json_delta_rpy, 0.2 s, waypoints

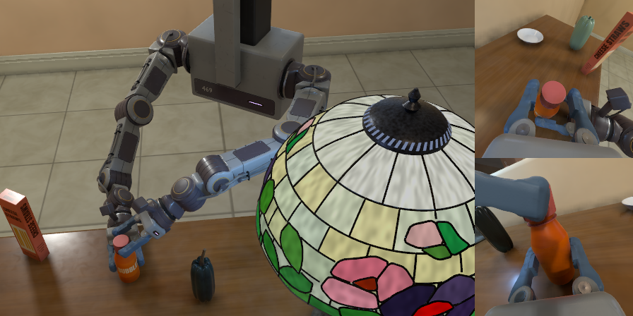R 651 26 47, 74 67 -7, 67 -74 0, 45. L 650 30 121, 69 -56 -45, -63 -78 0, 44. Base. Camera 1141 577 983, -66 -35 -67, -46 89 -1

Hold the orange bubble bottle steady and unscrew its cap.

{"right": {"position": {"x": -0.2, "y": -0.1, "z": -0.1}, "grip": 0.51}, "left": {"position": {"x": -0.2, "y": -0.1, "z": 0.0}, "rotation": {"roll": 0.0, "pitch": 0.0, "yaw": -11.0}, "grip": 0.37}}
